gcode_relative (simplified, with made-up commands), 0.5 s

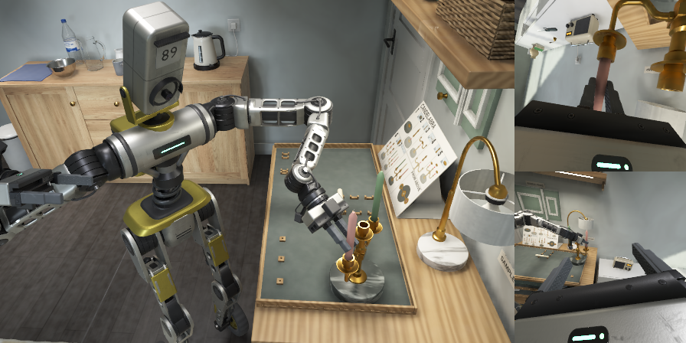R 260 -298 521, 69 72 -7, 69 -63 36, 110. L 597 188 270, 87 -2 -50, 2 100 0, 18. Base. Camera 991 -391 983, -64 50 -58, 64 76 -6

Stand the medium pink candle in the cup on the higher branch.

T2 G91 G1 X0.1 Y0.1 Z-7.3 A0.0 B0.0 C0.0 S0.0
